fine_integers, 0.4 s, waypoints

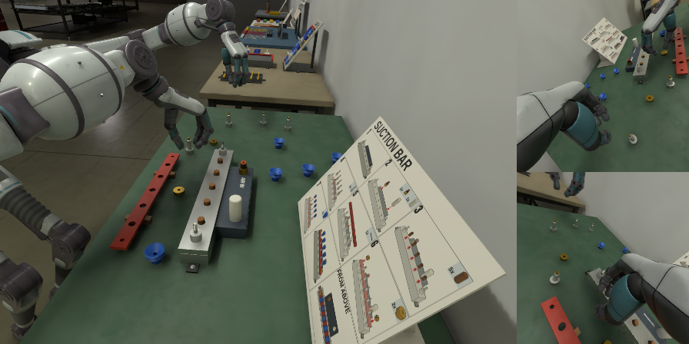R 662 194 112, 0 0 -100, 72 69 0, 27, tips 21 34 153, 33 81 155, 9 82 154. L 634 587 184, 0 0 -100, -87 50 0, 19, tips 22 -38 153, 34 -78 155, 9 -78 155. Base. Camera 1069 -444 497, -25 80 -54, 94 33 5
66206,19440,11176,-12280,-28907,-32,2663,2076,3449,15293,3349,8127,15464,885,8178,15445,63442,58750,18430,-15700,27170,37,1913,2178,-3838,15318,3399,-7779,15494,885,-7804,15504,0,0,0

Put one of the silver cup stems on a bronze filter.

58878,30120,9191,-14109,-28054,81,2668,2091,3431,15295,3347,8135,15462,883,8186,15441,63559,60238,18443,-15706,27149,149,1903,2190,-3794,15318,3399,-7809,15498,883,-7888,15509,-9,-2,-2
